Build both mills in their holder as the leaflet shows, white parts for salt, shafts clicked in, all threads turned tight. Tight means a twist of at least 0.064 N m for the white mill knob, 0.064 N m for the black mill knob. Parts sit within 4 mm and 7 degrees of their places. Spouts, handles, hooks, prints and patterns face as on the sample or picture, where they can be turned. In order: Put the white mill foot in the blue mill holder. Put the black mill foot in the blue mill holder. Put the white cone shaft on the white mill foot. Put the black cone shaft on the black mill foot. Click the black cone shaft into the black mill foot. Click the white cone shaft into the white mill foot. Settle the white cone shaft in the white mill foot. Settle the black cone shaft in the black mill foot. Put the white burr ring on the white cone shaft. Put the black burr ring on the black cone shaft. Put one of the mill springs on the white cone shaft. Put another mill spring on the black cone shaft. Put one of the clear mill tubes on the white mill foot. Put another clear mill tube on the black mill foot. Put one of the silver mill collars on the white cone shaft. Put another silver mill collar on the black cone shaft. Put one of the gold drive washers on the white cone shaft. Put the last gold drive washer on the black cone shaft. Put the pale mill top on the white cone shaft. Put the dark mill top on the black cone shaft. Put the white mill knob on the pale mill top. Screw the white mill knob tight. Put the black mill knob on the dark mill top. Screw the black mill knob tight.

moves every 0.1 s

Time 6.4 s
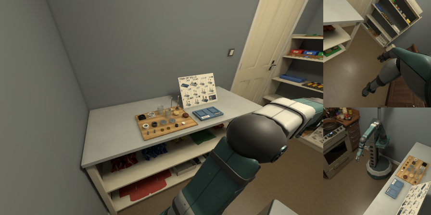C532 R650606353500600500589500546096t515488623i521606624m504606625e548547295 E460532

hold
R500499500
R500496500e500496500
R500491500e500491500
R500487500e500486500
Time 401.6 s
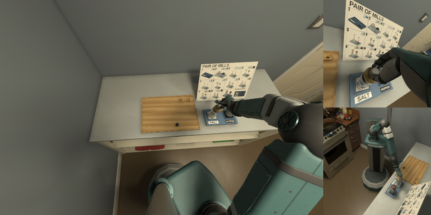C562 R595675348483598514561499579017t511530624i524561625m507564626e570553267 E562562

R502500498503506504500
hold
hold
Rt509513497m498490496
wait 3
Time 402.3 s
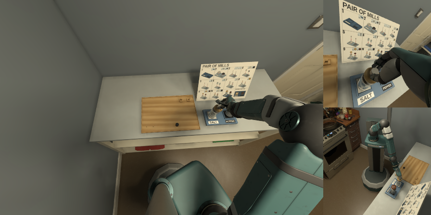C562 R595675348481597517565500576017t513530624i524561625m506563626e571553267 E562562

hold
Rt509514497m500491497
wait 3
Rt506510497i498494498m500494497
Rt502503499i499498499m500498499
Rt500499500i500501500m500501500
Rt500497500i500503500m500503500
Rt500495500i500505500m500505500
Rt501494500i500507500m500506500
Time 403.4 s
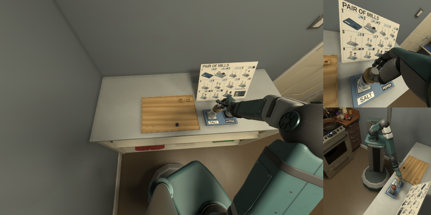C562 R595675348480597517565500576023t514527624i524565626m506566626e571553267 E562562

Rt501497500i500505500
Ri500502500m501501500
Rt501501500i499500500
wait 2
Rt500505500i500494500m500494500
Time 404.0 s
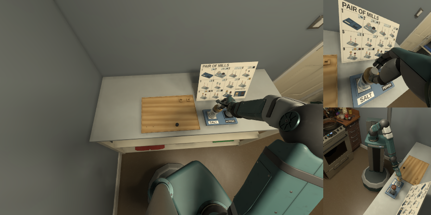C562 R595675348480597517566500575029t515525624i524569626m507569626e571553267 E562562

hold
Rt500505500i500494500m500494500
Rt500504500i500494499m500496499
Rt500501500i500498500m500498499
Rt501505499i500497499m500496498
Rt501509498i499496499m499495498
Rt501511497i499495498m499494498
hold
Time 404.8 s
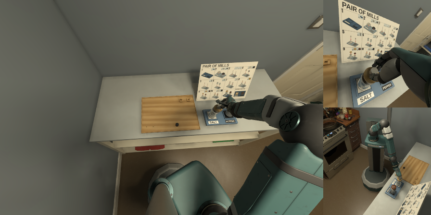C562 R595675348480597517566500576018t515530624i524563625m506562626e571553267 E562562

Rt501511497i499494498m500493498
hold
Rm500494498
hold
R500498500
R500496500
R500495500
hold
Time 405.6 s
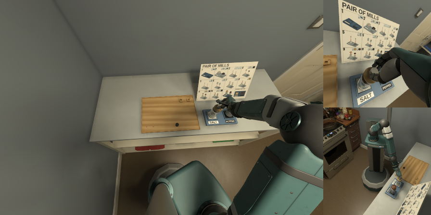C562 R595674347480597517566500576018t515530624i524563625m506562626e570553267 E562562

hold
hold
R500501500
R500502500
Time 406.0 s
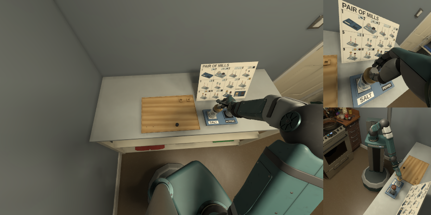C562 R595675348480597517566500576018t515530624i524563625m506562626e571553267 E562562

R500502500
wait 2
R500499499
R500497499
hold
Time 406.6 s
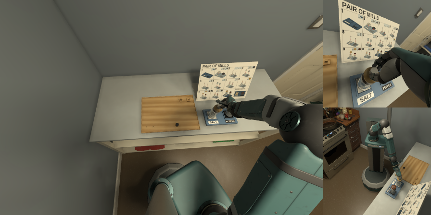C562 R595675347480597517566500576018t515530624i524563625m506562626e571553267 E562562

R500496500
hold
hold
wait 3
R500499499
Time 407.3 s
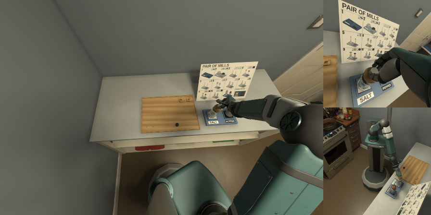C562 R595674348480597517566500576018t515530624i524563625m506562626e570553267 E562562

R500500499
R500501500
R500502500
hold
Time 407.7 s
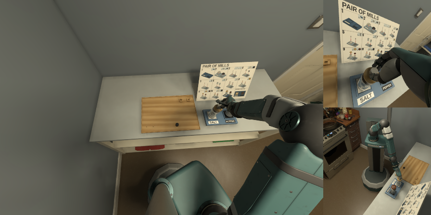C562 R595675348480596517566500576018t515530624i524563625m506562626e571553267 E562562

hold
Rt500508498i499495499m500496499
Rt500503500i500498500m500499500
Rt500499500i500501500m500501500
Rt500497500i500503500m500503500
Rt500495500i500505500m500505500
Rt500490499i500511499m500512499
Rt501493500i500508500m500509499
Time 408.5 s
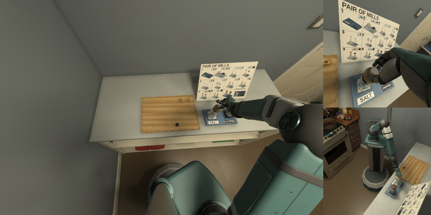C562 R595675348480596517566500575029t514524625i524568626m506568626e571553267 E562562

hold
Rm500501500
Rt500501500
R500499500t500501500
R500493500
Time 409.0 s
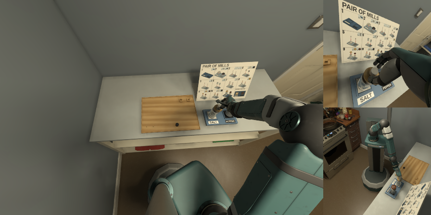C562 R595675348480597517566500576039t515520625i524574626m506574625e571553267 E562562

R498486499500499500500
R485481496499495498500
R470484492498491497500
R458498489497487496500
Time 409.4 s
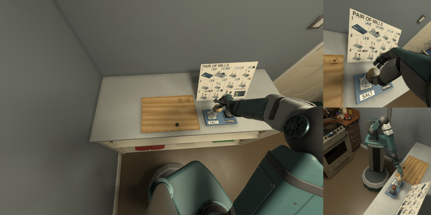C562 R587668345482597514559499581038t515520625i524574626m506574625e567548263 E562562

R451514488497484495500
R450525488497484495500
R450528489498484496500
R450529488498484495500
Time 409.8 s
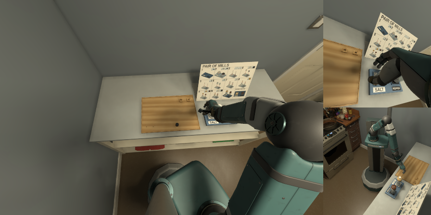C562 R567679339487599507538498593038t515520625i524574626m506574625e560549266 E562562

R450529488498483495500
R450530488498483495500
R451530488498483495500
R450530488499482495500
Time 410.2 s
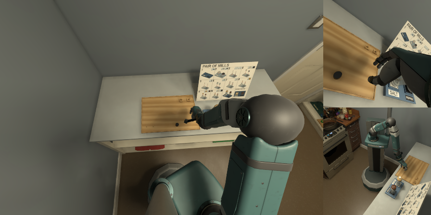C562 R548691334493600502513499599038t515520625i524574626m506574625e552555273 E562562

R451529488499482495500
R455526489499484496500
R462521491500487497500
R474514493500491498500
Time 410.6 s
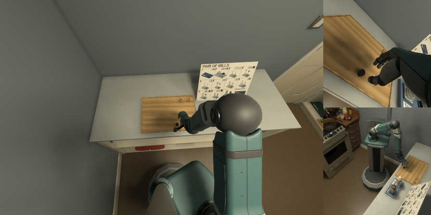C562 R532702329499600500491500600038t515520625i524574626m506574625e542563279 E562562

R485508495500495499500
R493504498
R497501499500499500500
hold
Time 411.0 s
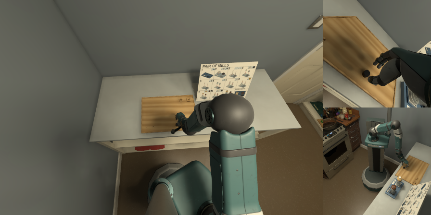C562 R529703328500600500488500599038t515520625i524574626m506574625e539565280 E562562

hold
hold
R498507500
R497515501
R496522501500499500500
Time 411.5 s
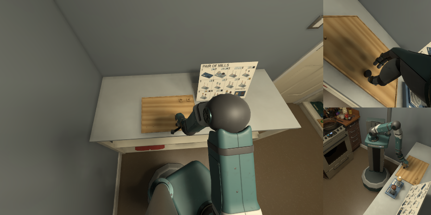C562 R528706328500600500488500599038t515520625i524574626m506574625e538567282 E562562

R497524501
R498520499
R499512500
R500505499
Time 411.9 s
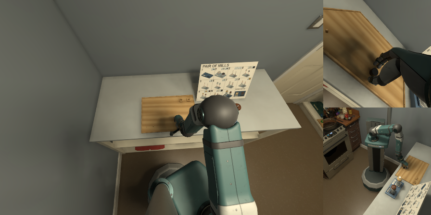C562 R527714328500600500487500599038t515520625i524574626m506574625e537575286 E562562

hold
hold
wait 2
Rt500505500i500494500m500495500
hold
